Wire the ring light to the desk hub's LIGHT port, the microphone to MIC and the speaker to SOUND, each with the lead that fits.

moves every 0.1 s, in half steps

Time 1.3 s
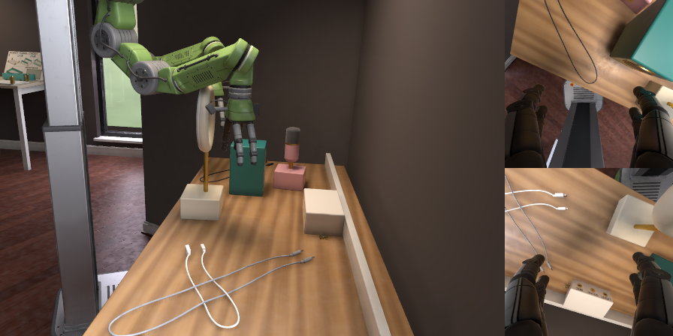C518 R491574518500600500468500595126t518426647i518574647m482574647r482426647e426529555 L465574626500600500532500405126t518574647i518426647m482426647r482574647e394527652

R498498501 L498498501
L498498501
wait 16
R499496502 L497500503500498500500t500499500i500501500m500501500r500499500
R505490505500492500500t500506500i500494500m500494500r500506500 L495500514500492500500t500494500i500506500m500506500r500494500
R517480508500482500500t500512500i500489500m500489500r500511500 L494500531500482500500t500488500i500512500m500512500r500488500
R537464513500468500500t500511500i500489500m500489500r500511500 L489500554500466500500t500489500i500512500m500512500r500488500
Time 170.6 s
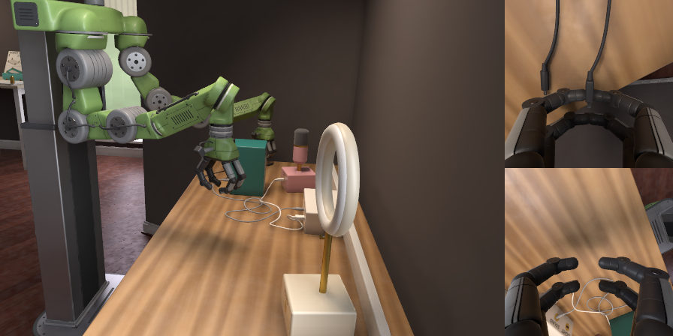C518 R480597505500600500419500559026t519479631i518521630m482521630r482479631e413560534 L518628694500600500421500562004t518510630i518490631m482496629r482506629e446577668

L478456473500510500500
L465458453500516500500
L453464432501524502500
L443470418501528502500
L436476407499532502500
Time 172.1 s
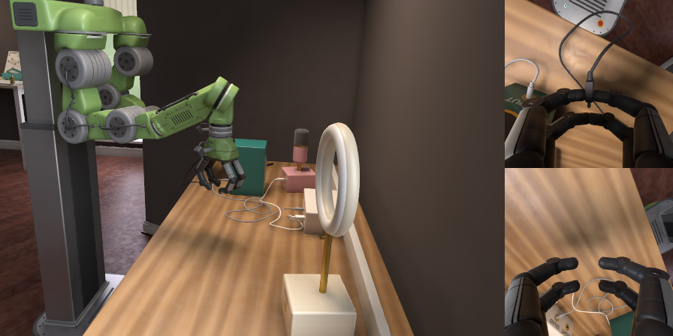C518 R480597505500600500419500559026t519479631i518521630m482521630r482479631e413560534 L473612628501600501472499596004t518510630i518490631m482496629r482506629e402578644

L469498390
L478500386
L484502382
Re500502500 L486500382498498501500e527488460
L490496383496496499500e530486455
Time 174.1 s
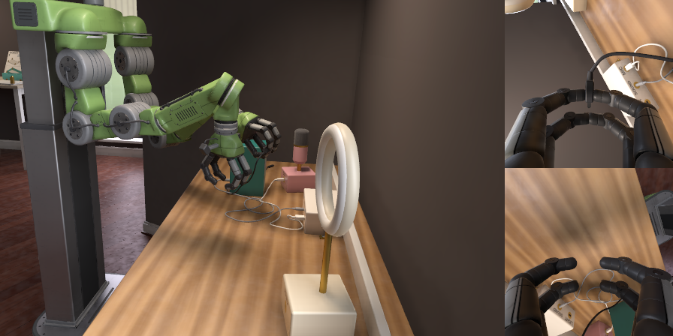C518 R485593507501599510420495560029t519477631i518522630m482523631r482477631e417557532 L519574534575540448487587548004t518510630i518490631m482496629r482506629e423585614

R560440526538504496500 L521476486484500477500
R570426529544504495500 L509486496490500486500
R575422532546504494500
R568430532542506493500 L498498501
R557440527538506494500
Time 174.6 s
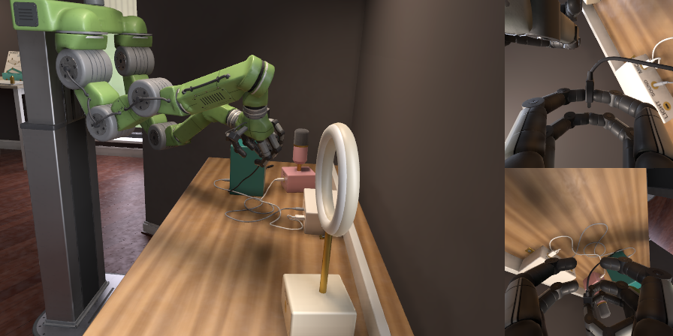C518 R504575516505588548422474556029t519477631i518522630m482523631r482477631e433538521 L521571532578531446494590543004t518510630i518490631m482496629r482506629e423587614

R538456519528504495500
R522470513515502496500
R508486508508502498500
hold
hold
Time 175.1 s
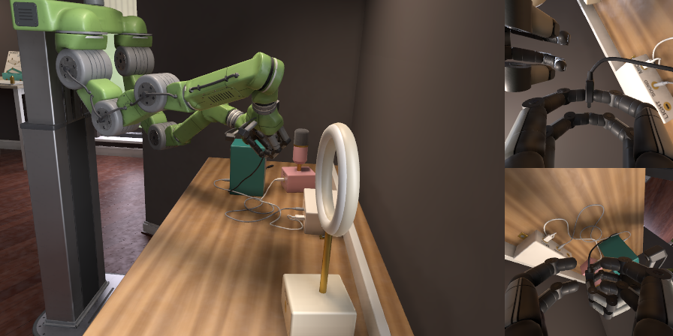C518 R509569518506582557422468554029t519477631i518522630m482523631r482477631e438535518 L521571532578531446494590543004t518510630i518490631m482496629r482506629e423587614

hold
hold
R497498505 L499498504
L498498507
hold
hold
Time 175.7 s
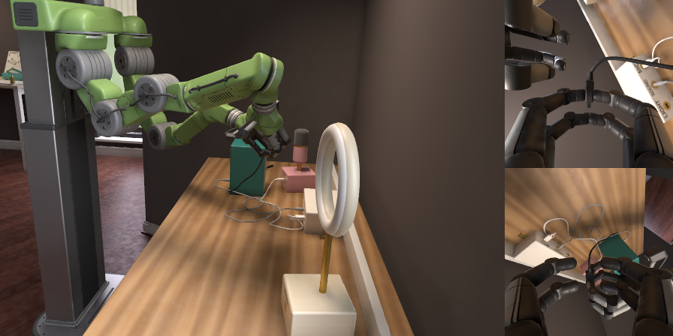C518 R509569518507582557422469554029t519477631i518522630m482523631r482477631e438535518 L521571533578531446494590543004t518510630i518490631m482496629r482506629e422587615

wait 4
L499498502
hold
hold
R499504511499498498500
R503512518
R505522528499496498500
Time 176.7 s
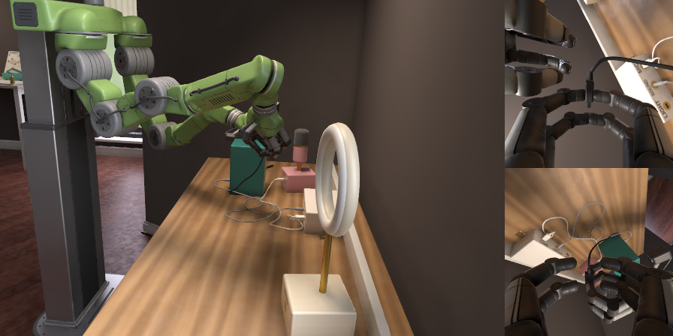C518 R510571521507582557421469553029t519477631i518522630m482523631r482477631e438537519 L521571532578531446494590543004t518510630i518490631m482496629r482506629e422587614

R507528535t500504500i500498500m500497500r500503500
R506526531500498500500t500506500i500495500m500495500r500505500
R504518524r500505500
R502508514i500495500m500495500r500505500
R498502507t500502500i500495500m500495500r500505500
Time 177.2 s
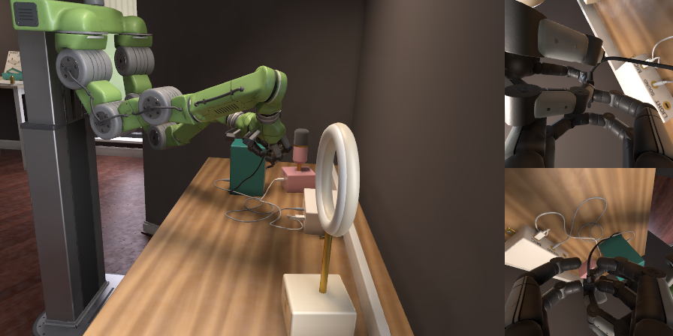C518 R512577527506582557420469552018t519483631i518517630m482518631r482483631e439544522 L521571533578531446494590543004t518510630i518490631m482496629r482506629e422587614

R497500503i500495500m500495500r500505500
Rt500503500i500495500m500495500r500505500
Rt500503500i500495500m500498500r500500499
Rt500504500i500495500m500500499
Rt500504500i500495500m500500499
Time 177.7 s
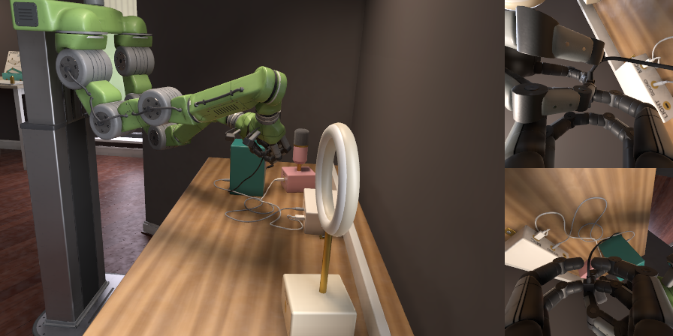C518 R511577527506582557420469552007t519487631i518510630m482515631r482484631e439544522 L521571533578531446494590543004t518510630i518490631m482496629r482506629e422587614

Rt500504500i500495500
Rt500504500i500495500
Rt500504500i500496500
Rt500504500
Rt500504500i500495500
Rt500504499
Rt500505499i500494499
